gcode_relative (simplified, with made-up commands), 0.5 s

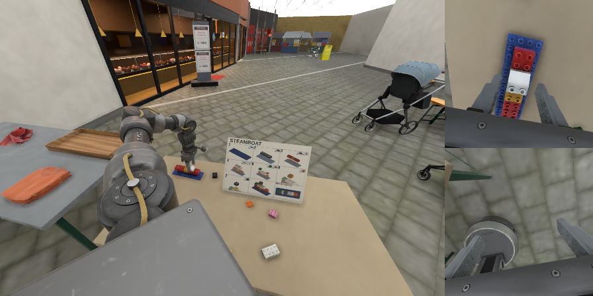R 487 -398 162, 0 0 -100, 0 -100 0, 110. L 309 729 76, -1 1 -100, -76 -64 0, 52. Base. Head 56 36. Camera 99 73 692, 45 67 -59, 83 -55 0

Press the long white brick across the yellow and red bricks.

T2 G91 G1 X14.0 Y-101.1 Z23.1 A0.2 B-0.1 C-27.3 S51.6
